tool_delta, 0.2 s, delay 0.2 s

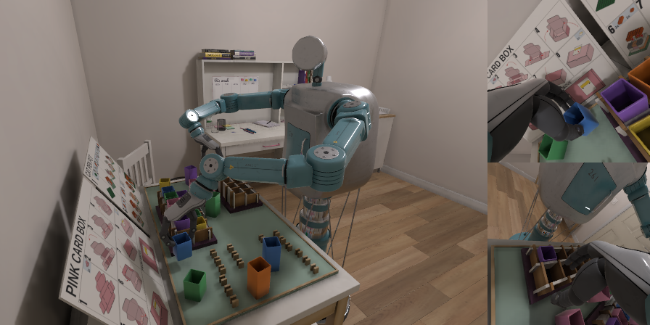R -140 441 1112, 0 100 0, 90 0 -43, 62, tips 15 8 125, 24 85 126, 7 85 126. L -167 461 595, 0 100 0, 85 0 53, 40, tips 15 -18 124, 24 -73 125, 7 -72 125. Base. Camera 564, 1 37 93, 100 -2 0

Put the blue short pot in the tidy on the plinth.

R469470499501500557501t500500500i500500500m500500500 L544552420500500501485t500492499i500504499m500505499 B500500500
